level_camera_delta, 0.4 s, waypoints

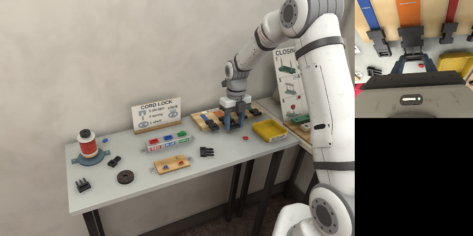R 218 574 809, 5 99 -11, 92 0 38, 50. Camera 610, 0 55 83, 100 1 0

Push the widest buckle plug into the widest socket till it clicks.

R491501523500500500491
